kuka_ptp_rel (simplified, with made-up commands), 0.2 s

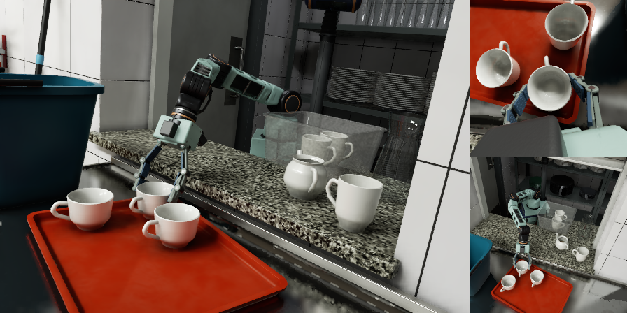R joints 50 72 73 63 99 -59 -146, 754 -263 -10, 45 -16 -88, -34 -94 0, 94. Torso joints 380. Camera 1609 21 334, -96 -12 -26, -15 98 11

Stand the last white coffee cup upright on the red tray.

PTP_REL {A1 0.03, A2 -0.09, A3 0.05, A4 0.01, A5 0.06, A6 -0.07, A7 -0.03}
GRIP(75.5)
